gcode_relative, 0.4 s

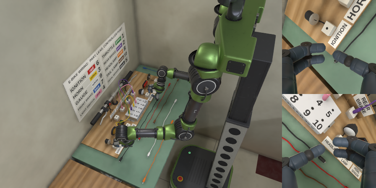R 505 -121 101, 57 0 -82, 67 -57 47, 13, tips 0 -15 130, 12 15 130, -12 15 131. L 511 360 90, 53 -3 -84, -77 -42 -47, 13, tips 0 15 130, 12 -14 131, -12 -14 131. Base. Camera -37 996 1390, 34 -61 -72, -90 -43 -7

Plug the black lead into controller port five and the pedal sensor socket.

T1 G91 G1 X-11.1 Y-31.1 Z-21.8 A-9.9 B8.5 C9.3 S13.3
T2 G91 G1 X-2.6 Y20.5 Z-18.9 A9.6 B7.6 C-7.5 S13.0
